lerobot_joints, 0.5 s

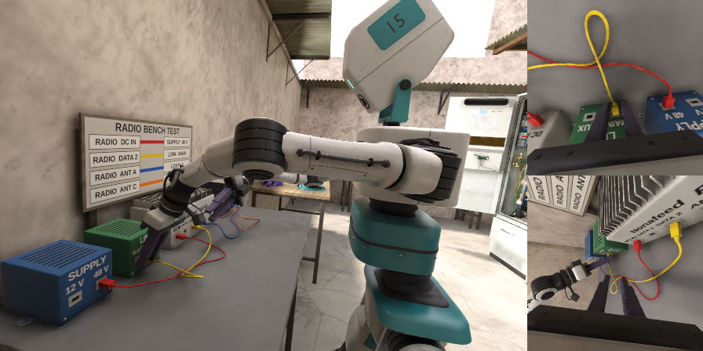R joints 60 37 -63 89 98 -44 -127, 579 -5 133, 30 81 -50, -18 -47 -87, 26. L joints 96 27 -116 71 83 -52 50, 671 197 46, 42 0 -91, 0 100 0, 27. Torso joints 382. Base. Camera 230 774 397, 22 -96 -14, -97 -24 8
{"right_j1.pos": 59.9, "right_j2.pos": 36.9, "right_j3.pos": -62.8, "right_j4.pos": 89.2, "right_j5.pos": 97.7, "right_j6.pos": -44.2, "right_j7.pos": -126.8, "right_grip.pos": 20, "left_j1.pos": 96.2, "left_j2.pos": 26.9, "left_j3.pos": -116.2, "left_j4.pos": 71.1, "left_j5.pos": 83.2, "left_j6.pos": -52.3, "left_j7.pos": 50.3, "left_grip.pos": 21, "t1.pos": 382.0, "forward.pos": 0.0, "left.pos": 0.0, "turn_left.pos": 0.0}

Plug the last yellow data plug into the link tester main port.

{"right_j1.pos": 59.9, "right_j2.pos": 37.0, "right_j3.pos": -62.8, "right_j4.pos": 89.2, "right_j5.pos": 97.8, "right_j6.pos": -44.2, "right_j7.pos": -126.8, "right_grip.pos": 20, "left_j1.pos": 102.9, "left_j2.pos": 32.4, "left_j3.pos": -115.0, "left_j4.pos": 83.2, "left_j5.pos": 82.2, "left_j6.pos": -57.9, "left_j7.pos": 55.1, "left_grip.pos": 21, "t1.pos": 382.0, "forward.pos": 0.3, "left.pos": 0.0, "turn_left.pos": 0.0}
